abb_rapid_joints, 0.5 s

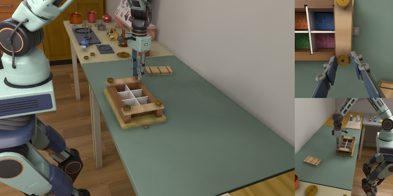R joints 26 42 53 112 -45 49 -144, 466 118 90, 0 0 -100, -27 96 0, 36. Torso joints 372. Base. Camera 98 -816 564, 36 78 -51, 92 -38 6
MoveAbsJ [26.3,42.3,53.3,112.0,-44.9,49.4,-143.9], vmax, fine, tool0;
g_MoveTo 36.3;
Set_torso [371.7];
Set_base [0.0,0.0,0.0];

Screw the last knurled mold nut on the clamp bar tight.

MoveAbsJ [26.2,42.2,53.2,112.0,-44.9,49.3,-143.6], vmax, fine, tool0;
g_MoveTo 0.3;
Set_base [0.1,0.0,0.0];
